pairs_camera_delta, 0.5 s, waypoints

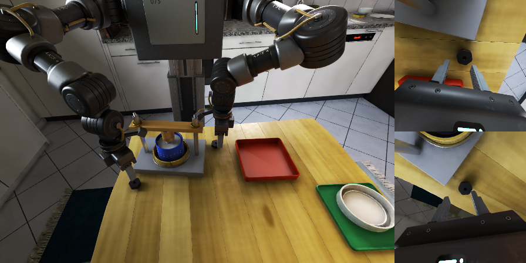R -231 133 587, 3 75 66, 72 43 -54, 50. L 93 34 720, 3 75 66, 10 -66 75, 50. Base. Camera 1324, -3 -75 -66

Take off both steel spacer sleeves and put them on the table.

R: position x=-45 y=-105 z=-12 rotation rx=+1.1 ry=+16.4 rz=+14.6 grip=-10 | L: position x=+43 y=-33 z=-87 rotation rx=+0.0 ry=-0.1 rz=+0.0 grip=-10 | base forward=+0 left=+0 turn_left=+0.0
